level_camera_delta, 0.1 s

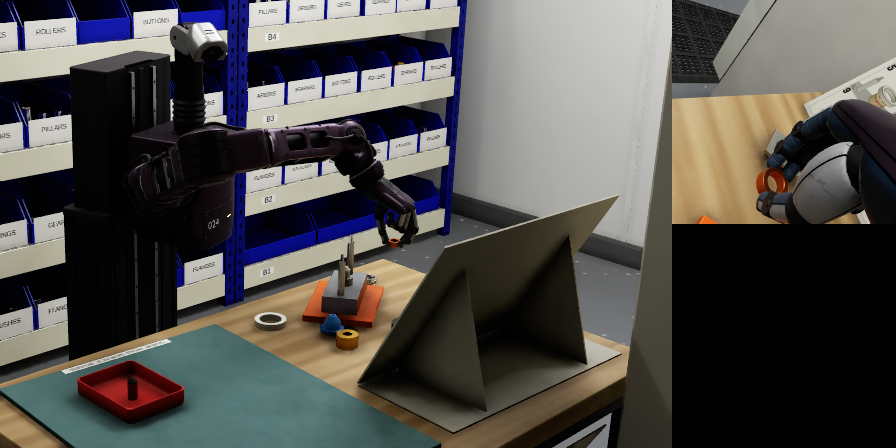R 131 648 1896, 0 100 0, 99 0 -16, 16, tips 13 25 105, 20 54 105, 5 53 106, -8 34 50, -18 33 45. Base. Camera 759, 1 31 95, 100 -4 0

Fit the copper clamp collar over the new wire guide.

R459494471500500500485t501513496i499493498m500493497r500501498l500501498 B500500500
